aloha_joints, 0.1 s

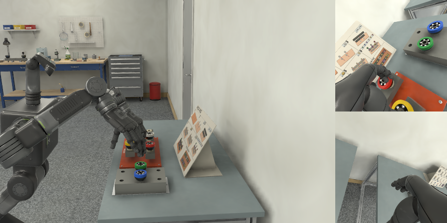R joints 134 71 -97 101 -103 96 -128, 474 -431 321, 0 0 -100, 88 -47 0, 96, tips 15 -12 123, 21 106 124, 4 106 125, -13 107 122, -28 104 102. L joints 102 53 -87 119 72 -66 43, 475 141 153, 0 0 -100, -88 47 0, 74, tips 15 -2 125, 24 -91 126, 6 -92 126, -10 -40 66, -22 -39 59. Torso joints 225. Base. Camera 535 -1391 706, 7 96 -26, 100 -8 -1
[1.777, 0.924, -1.527, 2.084, 1.261, -1.156, 0.757, 0.78, 0.015, -0.002, 0.125, 0.024, -0.091, 0.126, 0.006, -0.092, 0.126, -0.010, -0.040, 0.066, -0.022, -0.039, 0.059, 2.345, 1.240, -1.684, 1.757, -1.800, 1.672, -2.229, 1.00, 0.015, -0.012, 0.123, 0.021, 0.106, 0.124, 0.004, 0.106, 0.125, -0.013, 0.107, 0.122, -0.028, 0.104, 0.102, 0.225, 0.000, 0.000, 0.000]

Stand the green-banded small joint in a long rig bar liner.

[1.777, 0.739, -1.551, 2.027, 1.179, -1.199, 0.927, 0.78, 0.015, -0.002, 0.125, 0.024, -0.091, 0.126, 0.006, -0.092, 0.126, -0.010, -0.040, 0.066, -0.021, -0.039, 0.059, 2.342, 1.242, -1.686, 1.758, -1.800, 1.670, -2.229, 1.00, 0.015, -0.012, 0.123, 0.021, 0.106, 0.124, 0.004, 0.106, 0.125, -0.013, 0.107, 0.122, -0.028, 0.104, 0.102, 0.226, 0.000, 0.000, 0.000]
